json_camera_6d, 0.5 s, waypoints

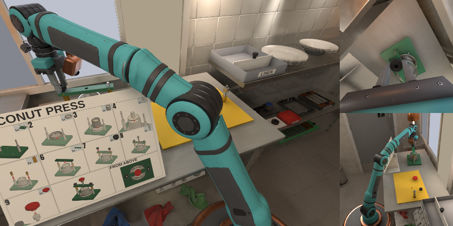R -414 -105 667, -2 77 64, 6 -64 77, 31. Base. Camera 533, 1 -77 -64
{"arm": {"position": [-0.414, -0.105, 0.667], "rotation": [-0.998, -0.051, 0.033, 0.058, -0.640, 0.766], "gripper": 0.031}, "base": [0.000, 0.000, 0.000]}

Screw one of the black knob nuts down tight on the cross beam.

{"arm": {"position": [-0.413, -0.105, 0.667], "rotation": [-0.991, -0.097, 0.089, 0.130, -0.627, 0.768], "gripper": 0.041}, "base": [0.000, 0.000, 0.000]}
